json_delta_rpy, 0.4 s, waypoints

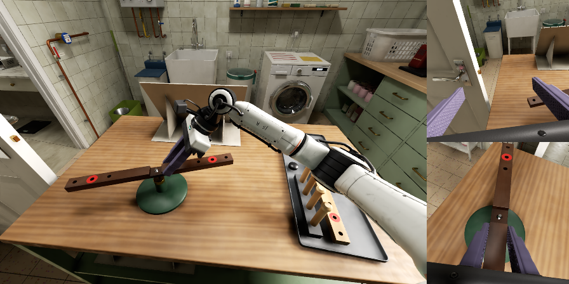R 529 2 119, 6 64 -77, 100 -8 1, 33. L 450 397 331, 89 -16 -42, -17 -98 0, 128. Base. Camera 152 -25 502, 74 -23 -63, -30 -95 0

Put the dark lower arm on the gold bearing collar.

{"right": {"position": {"x": 0.5, "y": -0.3, "z": -5.1}, "rotation": {"roll": 0.2, "pitch": 0.0, "yaw": 0.0}, "grip": 0.00}, "left": {"position": {"x": -0.1, "y": 0.0, "z": 0.0}, "rotation": {"roll": 0.0, "pitch": -0.1, "yaw": -0.1}}}
